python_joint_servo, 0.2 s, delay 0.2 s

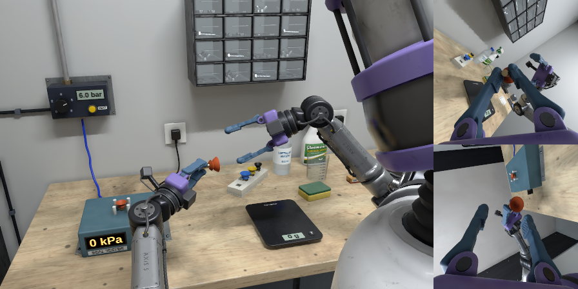R joints 13 57 23 126 -98 71 112, 473 -355 292, 78 48 -40, -52 16 -84, 65. L joints 55 -18 -44 53 -63 40 -9, 539 -284 239, 3 -98 19, -30 17 94, 11. Torso joints 273. Camera 74 360 608, 50 -78 -36, -84 -54 -2
right.servo_j([0.221, 0.989, 0.401, 2.200, -1.706, 1.241, 1.949])
right.gripper.move(0.065)
left.servo_j([0.956, -0.314, -0.764, 0.918, -1.091, 0.707, -0.161])
left.gripper.move(0.011)
torso.move(0.273)

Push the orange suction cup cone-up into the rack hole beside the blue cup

right.servo_j([0.222, 0.948, 0.367, 2.192, -1.739, 1.186, 1.936])
left.servo_j([0.940, -0.341, -0.747, 0.880, -0.857, 0.670, -0.267])
left.gripper.move(0.007)
